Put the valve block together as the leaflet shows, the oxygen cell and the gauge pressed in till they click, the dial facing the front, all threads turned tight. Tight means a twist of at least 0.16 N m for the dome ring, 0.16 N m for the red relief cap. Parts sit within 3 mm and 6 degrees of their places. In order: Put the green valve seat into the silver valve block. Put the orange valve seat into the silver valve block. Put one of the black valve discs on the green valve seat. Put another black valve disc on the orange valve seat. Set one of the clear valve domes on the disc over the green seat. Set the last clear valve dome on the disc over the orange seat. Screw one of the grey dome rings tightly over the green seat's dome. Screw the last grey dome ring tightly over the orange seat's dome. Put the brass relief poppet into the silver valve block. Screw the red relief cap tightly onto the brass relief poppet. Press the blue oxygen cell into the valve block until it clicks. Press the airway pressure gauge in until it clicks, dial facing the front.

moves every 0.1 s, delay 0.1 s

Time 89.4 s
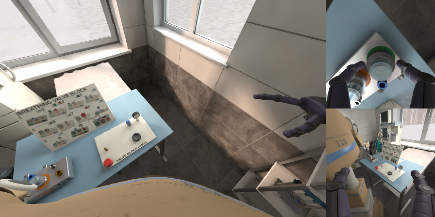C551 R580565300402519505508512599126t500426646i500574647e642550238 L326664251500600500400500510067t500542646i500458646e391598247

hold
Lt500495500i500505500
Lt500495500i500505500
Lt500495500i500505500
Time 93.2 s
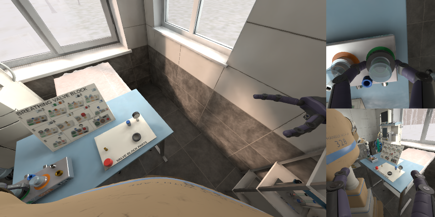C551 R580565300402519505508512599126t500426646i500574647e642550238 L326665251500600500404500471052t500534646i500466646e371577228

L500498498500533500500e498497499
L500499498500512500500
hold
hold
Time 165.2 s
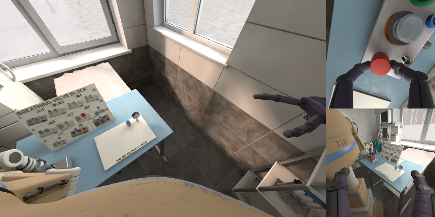C551 R580565300402519505507512599126t500426646i500574647e642550238 L360662273500600500411500546035t500526646i500474646e417607258

L499499499500495500500t500503500i500497500
L499499499500475500500t500505500i500496500
L500500499500455500500t500506500i500495500
L500500499500445500500
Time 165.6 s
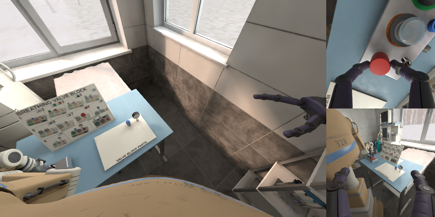C551 R580565300402519505507512599126t500426646i500574647e642550238 L360662273500600500403500524043t500530646i500470647e418607256

L500499499500442500500i500498500
L499499499500442500500
L499499499500443501500
L499500499500443501500
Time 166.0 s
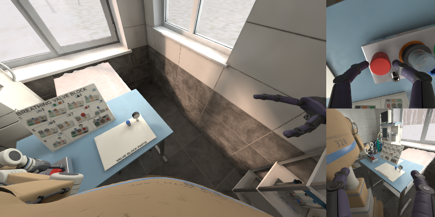C551 R580565300402519505507512599126t500426646i500574647e642550238 L360662273500600500418500443049t500533646i500467647e420609251

L500499499500443500500
L500499499500444500500
L499500499500443500500
L499500499500442500500
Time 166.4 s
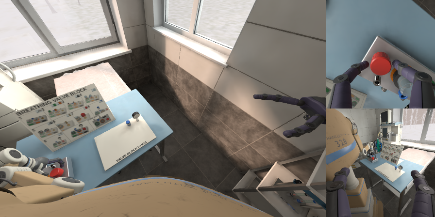C551 R580565300402519505507512599126t500426646i500574647e642550238 L360662273500600499486499401049t500533646i500467647e421609247

L499499499500441500500
L499499499500442501500
L499499499500443501500
L500499499501442500500
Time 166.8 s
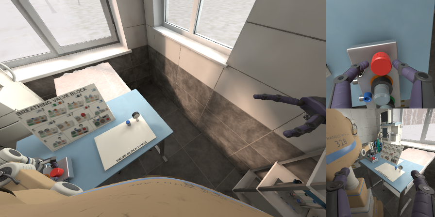C551 R580565300402519505507512599126t500426646i500574647e642550238 L360662273500600499566500425049t500533646i500467647e421610244

L500499499501443500500
L499500499500442500500
L499500499500443500500
L499499499500443500500
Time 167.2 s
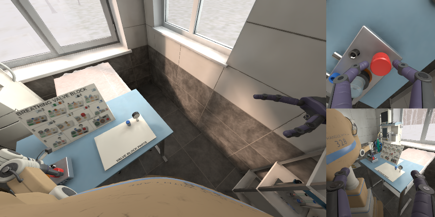C551 R580565300402519505507512599126t500426646i500574647e642550238 L360662273500600500600500499049t500533646i500467647e419610241

L500499499500443500500
L499499499500443500500
L499499499500444500500
L499500499500443500500
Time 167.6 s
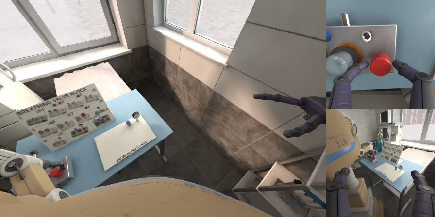C551 R580565300402519505507512599126t500426646i500574647e642550238 L360662273500600500567500574049t500533646i500467647e416609239

L499500499500443500500
L500499499500443500500
L499499499500443500500
L499499499500443500500
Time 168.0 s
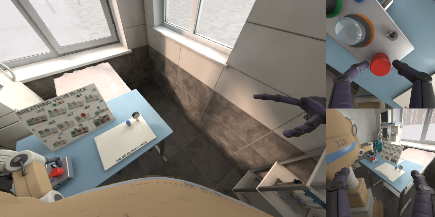C551 R580565300402519505507512599126t500426646i500574647e642550238 L360662273500600500490500600049t500533646i500467647e412608237

L499499499500442500500
L500499499500442500500
L500499499500447499500
L499500499500466499500
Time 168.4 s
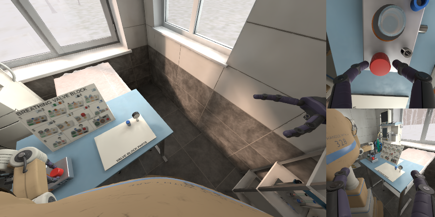C551 R580565300402519505507512599126t500426646i500574647e642550238 L360662273499600500419500559049t500533646i500467647e407607237

hold
L499499500500498500500
hold
L500499499
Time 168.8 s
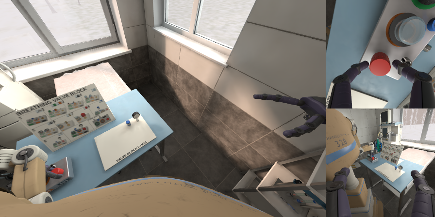C551 R580565300402519505508512599126t500426646i500574647e642550238 L360662273500600500409500541049t500533646i500467647e406606237

Lt500495500i500505500
hold
Li500505500
Lt500496500i500505500
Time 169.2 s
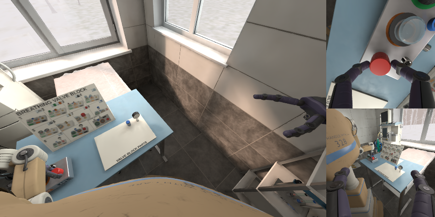C551 R580565300402519505507512599126t500426646i500574647e642550238 L360662273500600500409500542039t500528646i500472647e406606237

Lt500496500i500505500
Lt500496500i500500499
Lt500497499i500507498
Lt500491497i500516495
Lt500485495i500525492
Lt500484495i500525491
L499499499500504500500i500525491
L499499499500523500500
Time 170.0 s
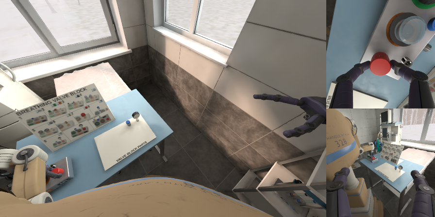C551 R580565300402519505507512599126t500426646i500574647e642550238 L360662273500600500410500544035t500525646i500474646e407606237

L499499499500544500500
L499499499500554500500
L499499499501556500500
L499499499501556500500
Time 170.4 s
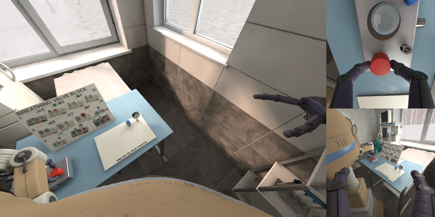C551 R580565300402519505507512599126t500426646i500574647e642550238 L360662273500600500462500592035t500525646i500474646e411608237

L499499499500556500500
L499499499500557500500
L499499499500557500500
L499499499501556500500
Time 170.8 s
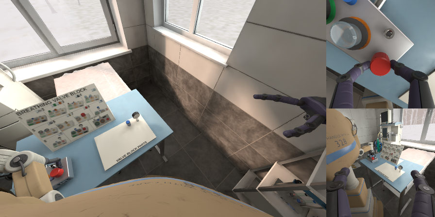C551 R580565300402519505507512599126t500426646i500574647e642550238 L360662273500600499542500591035t500525646i500474646e415609238

L498499499501556500500
L498499499500557500500
L499499499500557500500
L499499500501556500500
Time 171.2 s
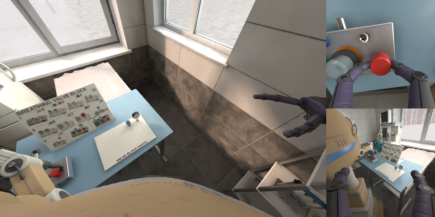C551 R580565300402519505507512599126t500426646i500574647e642550238 L360662272500600499595500530035t500526646i500475646e418609240

L499499500501556500500
L499499500500557500500
L499499500500557500500
L499499500500556500500
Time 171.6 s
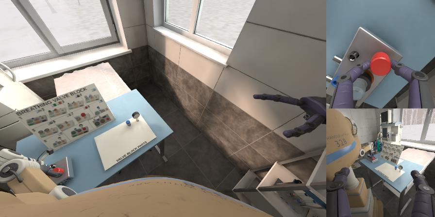C551 R580565300402519505508512599126t500426646i500574647e642550238 L360662273500600500587500451035t500526646i500475646e421610243

L499499500500557500500
L499499500500556500500
L499499500500557500500
L499499500500557499500
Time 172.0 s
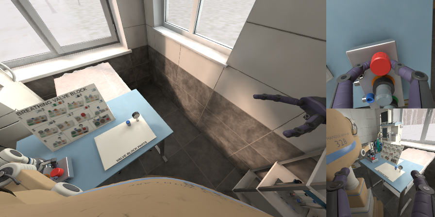C551 R580565300402519505508512599126t500426646i500574647e642550238 L360662273499600500522500402035t500526646i500475646e422610245

L499499499500557499500
L499499499500557500500e498498513
L499499499500557500500
L499499499500557500500
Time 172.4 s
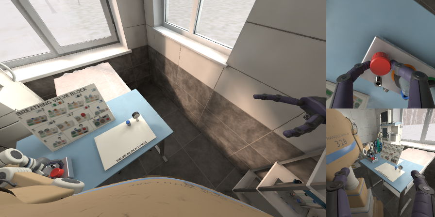C551 R580565300402519505508512599126t500426646i500574647e642550238 L360662272500600500442499418035t500526646i500475646e421609250

L499499499500556499500
L499499499500557499500
L499499499500554500500
L499499499500551500500
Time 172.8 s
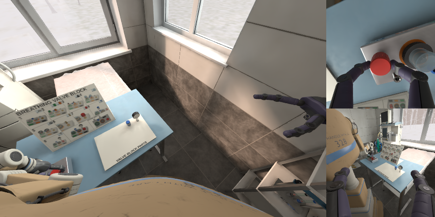C551 R580565300402519505508512599126t500426646i500574647e642550238 L360663272500600500401500486035t500526646i500475646e419608254

L499499499500546500500
L499499499500538500500
L499499499500530500500
L499499499500518499500
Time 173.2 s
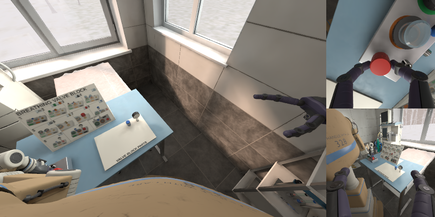C551 R580565300402519505507512599126t500426646i500574647e642550238 L360663272499600500409499540035t500526646i500475646e417607256

hold
hold
hold
L499499499500502500500t500491498i500513497
Lt500501500i500501500
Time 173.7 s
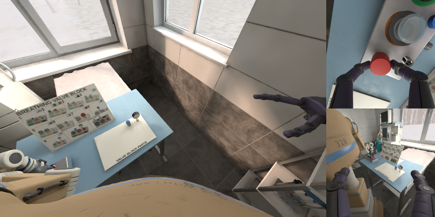C551 R580565300402519505507512599126t500426646i500574647e642550238 L360663272500600500411500545035t500526646i500474646e417607257

L499498499500503500500t500502500i500498500
L499498499500500500500t500504500i500496500
L499494499500488500500t500507500i500494500
L499489499500474500500t500506500i500494500
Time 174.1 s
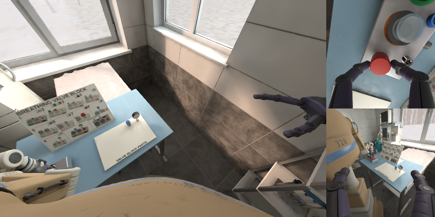C551 R580565300402519505507512599126t500426646i500574647e642550238 L360662272500600500410500544043t500530646i500470647e417607258

L500485499500461500500i500497500
L500483500500452500500t500501500
L500486499500453500500
L500490499500456500500
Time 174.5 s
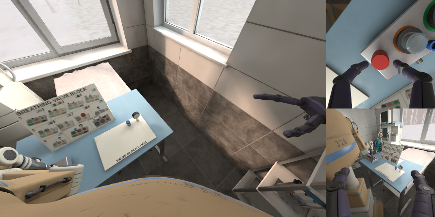C551 R580565300402519505507512599126t500426646i500574647e642550238 L360656273500600500401500487051t500534646i500466647e420606260

L500492499500453500500
L501491501500447500500
L503490503501445500500
L506490506501444500500
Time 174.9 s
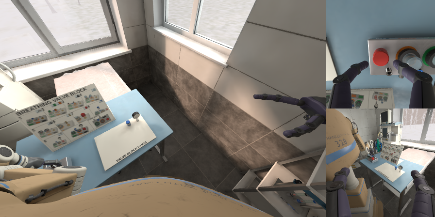C551 R580565300402519505507512599126t500426646i500574647e642550238 L361652273500600500434500425051t500534646i500466647e422607257

L511492510501444501500
L516493515501444501500
L524494523503447501500
L533495532504451502500
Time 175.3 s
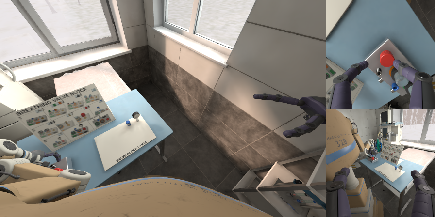C551 R580565300402519505507512599126t500426646i500574647e642550238 L366649279498600500509501400051t500534646i500466647e427609253

L541498540505459502500
L543500542506469502500
L544501544507474502500e510501492
L545501545507475501500
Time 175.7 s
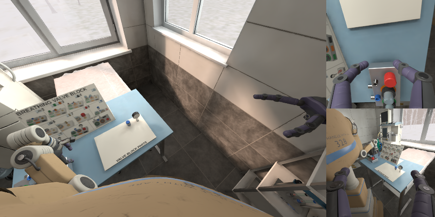C551 R580565300402519505507512599126t500426646i500574647e642550238 L383648296492600505560508420051t500534646i500466647e433610248

L544501544508476500500
L544501544509475500500
L543501543509475499500
L543501544509476498500
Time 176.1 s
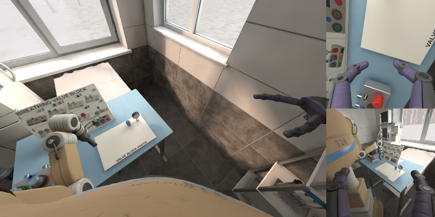C551 R580565300402519505507512599126t500426646i500574647e642550238 L403649315487599511584517449051t500534646i500466647e427610248

L542502544511478497500
L542504544514481496500
L541508544518485493500
L536512542520490490500
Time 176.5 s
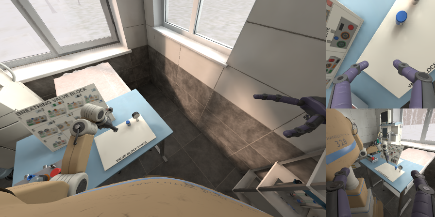C551 R580565300402519505508512599126t500426646i500574647e642550237 L421651334486596523596519480051t500534646i500466647e421608255

L531516538521495486500
L524519532519500485500
L515521521514502487500e510502497
L507519511508502492500
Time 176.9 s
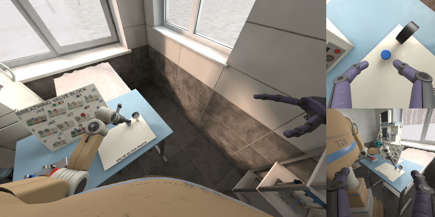C551 R580565300402519505507512599126t500426646i500574647e642550238 L434659350501588547599505490051t500534646i500466647e424608255

L501511504504501496500
L499504501
hold
hold
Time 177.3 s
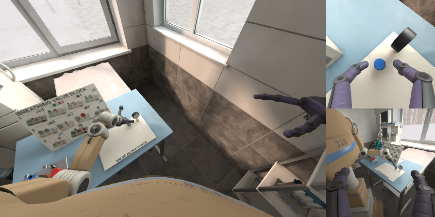C551 R580565300402519505507512599126t500426646i500574647e642550238 L436663352506586551599500489051t500534646i500466647e424608255

L498505499t500495500i500505500
L497512500
L497514500t500495500i500505500
L497511499t500495499i500507498
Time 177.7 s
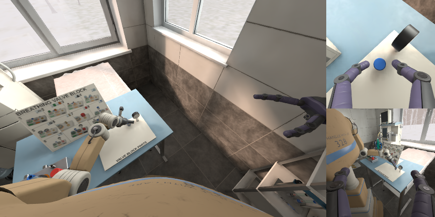C551 R580565300402519505507512599126t500426646i500574647e642550238 L435666353506586551599500489043t500530646i500470647e424608256

Lt500499500i500502500
L499501499
L499499499i500498501
Li500499500
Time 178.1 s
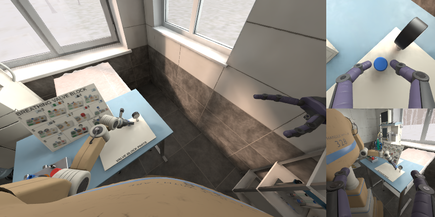C551 R580565300402519505507512599126t500426646i500574647e642550238 L435669352506586551599500489039t500528646i500473647e424608256

Lt500495500i500505500
hold
Lt500495500i500505500
Lt500495500i500505500
Lt500495500i500505500
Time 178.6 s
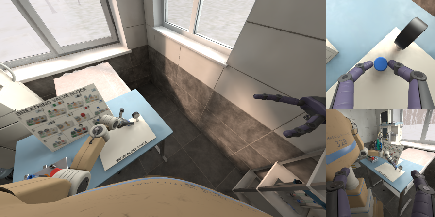C551 R580565300402519505507512599126t500426646i500574647e642550238 L435669352506586551599500489029t500523646i500478647e424608256

Lt500499500i500502500
Lt500489496i500517494
Lt500477490i500533483
L499498499t500469484i500543473
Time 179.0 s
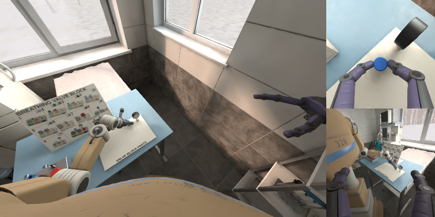C551 R580565300402519505507512599126t500426646i500574647e642550238 L435669352506586551599500489024t500520646i500480647e424608256

L499495499t500470484
L499491499t500470484i500543474
L499487499
L498484497
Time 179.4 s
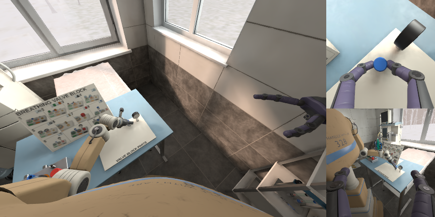C551 R580565300402519505507512599126t500426646i500574647e642550238 L435667352506586551599500489022t500519645i500481646e424608255

L488483488501499500500
L476485477
L465488466502498499500
L458491459502497499500e499503463
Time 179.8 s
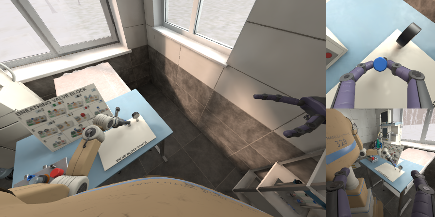C551 R580565300402519505507512599126t500426646i500574647e641550237 L429660346505585552599500490022t500519645i500481646e424610245

L455493457503497500500e499501466
L454494457503498500500e499500469
L455494457503498500500e494498473
L455494457502497499500e487496474
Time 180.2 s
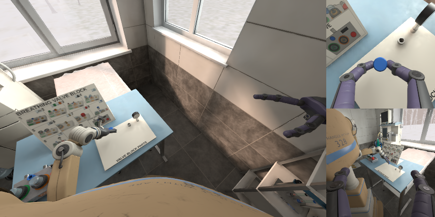C551 R580565300402519505507512599126t500426646i500574647e642550238 L410657328503582556600500494021t500519645i500481646e423610231

L455494457502497499500e481494473
L454494456502497500500
L453494456502498500500
L453493459502499500500
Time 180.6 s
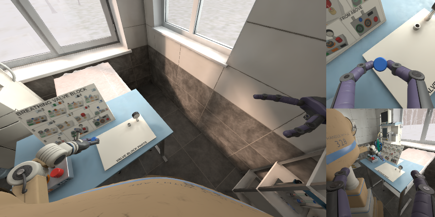C551 R580565300402519505507512599126t500426646i500574647e642550238 L392655310501581559600501498021t500519645i500481646e415606219

L452493460
L451494463e463477475
L448494464498501500500e457472479
L446494466497502500500e455467483
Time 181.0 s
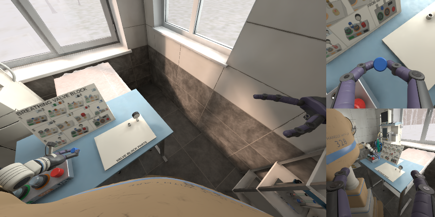C551 R580565300402519505507512599126t500426646i500574647e642550238 L371652293501580560600500498021t500519645i500481646e400597208

L447493469497503500500e457467490
L446493469496504500500
L446493469496503501500
L446494470496503501500
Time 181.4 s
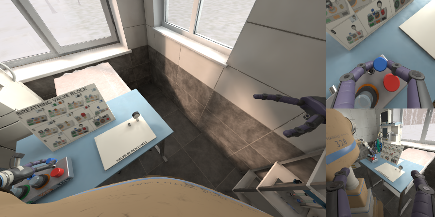C551 R580564300402519505507512599126t500426646i500574647e642550238 L349650280504583556600500493021t500519645i500481646e383583207

L451498472496503501500
L455503474497503500500
L469510481498502500500
L481513489498500501500
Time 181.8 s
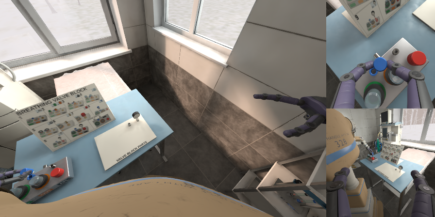C551 R580564300402519505508512599126t500426646i500574647e642550238 L330650269507585553599499488021t500519645i500481646e370571216

L493509494
L498503497
hold
L501499498
